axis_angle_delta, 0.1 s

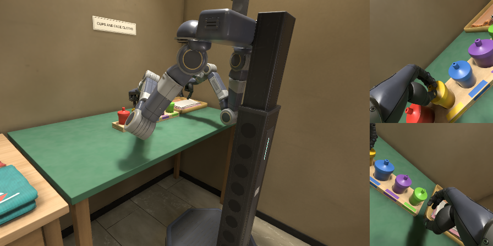R 436 -217 147, 17 1 -98, 98 9 17, 32, tips 16 23 124, 24 71 125, 6 70 125, -10 40 66, -21 39 59. L 521 93 108, 24 -3 -97, -95 21 -24, 3, tips 16 -39 123, 24 -55 125, 6 -58 125, -10 -43 56, -22 -41 51. Base. Camera -380 798 417, 59 -74 -33, -77 -64 7

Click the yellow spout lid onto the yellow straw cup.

right position: 0.1 0.0 0.0; rotation: -0.03 1.00 -0.01 0.1; gripper: 3.2; thumb: 0.0 0.0 0.0; index: 0.0 0.0 0.0; middle: 0.0 0.0 0.0; ring: 0.0 0.0 -0.1; little: 0.0 0.0 0.0
left position: 0.0 0.0 -1.5; rotation: 0.25 0.97 0.08 1.2; gripper: 0.0; thumb: 0.2 -1.5 -0.5; index: -0.2 0.9 -0.3; middle: 0.0 1.0 -0.4; ring: 0.0 0.0 0.0; little: 0.1 0.1 0.1
base: 0.0 0.0 0.0
